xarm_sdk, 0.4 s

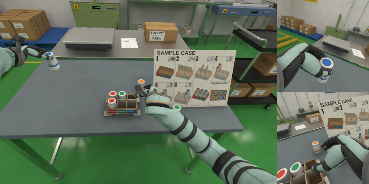R 573 -195 137, 68 40 -61, 50 -86 -1, 56, tips 12 5 105, 18 74 105, 3 74 105. L 768 167 262, 39 -74 -54, -89 -47 0, 33, tips 12 -14 105, 18 -59 105, 3 -60 105. Base. Head -18 36. Camera 156 -27 570, 67 -25 -70, -31 -95 5
right.set_servo_cartesian([572.9, -194.9, 136.8, -179.1, -52.5, 29.5])
right.set_gripper_position(589)
right.move_thumb(12.2, 5.2, 104.5)
right.move_index(17.5, 73.5, 105.2)
right.move_middle(3.0, 73.8, 105.3)
left.set_servo_cartesian([767.6, 166.6, 261.7, -179.8, -57.1, -62.4])
left.set_gripper_position(349)
left.move_thumb(12.1, -14.2, 104.7)
left.move_index(18.5, -59.3, 105.2)
left.move_middle(3.2, -60.3, 104.7)
base.move(0.0, 0.0, 0.0)
head.move(-18.0, 35.9)

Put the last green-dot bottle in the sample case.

right.set_servo_cartesian([512.8, -276.5, 144.2, -179.1, -52.5, 28.9])
right.move_thumb(12.3, 4.8, 104.5)
right.move_index(17.5, 73.7, 105.2)
right.move_middle(3.0, 74.0, 105.3)
left.set_servo_cartesian([767.6, 166.5, 262.2, -179.8, -57.0, -62.4])
left.set_gripper_position(189)
left.move_thumb(13.3, -37.3, 99.5)
left.move_index(16.9, -46.7, 101.6)
left.move_middle(3.6, -50.5, 101.1)
base.move(-0.1, 0.2, 0.0)
